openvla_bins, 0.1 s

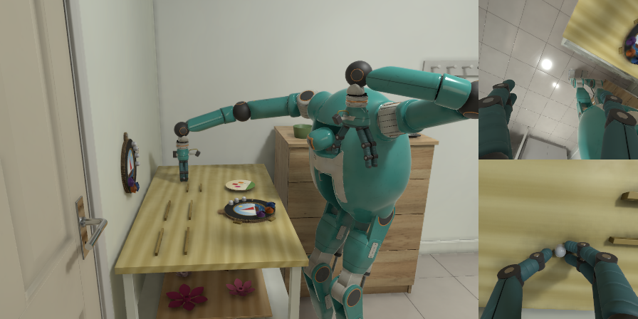R -268 86 1837, 0 96 28, 19 27 -94, 19, tips 0 -18 146, 12 18 147, -12 18 147. L 331 -11 1115, 1 96 29, -47 -25 85, 126, tips 0 75 145, 12 -74 147, -12 -74 147. Base. Camera 619, 0 -96 -28

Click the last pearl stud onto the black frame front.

128 128 128 128 128 128 17 128 130 128 128 126 128 128 126 128 128 128 128 128 128 128 255 128 128 128 128 128 128 128 128 128 128 128 128
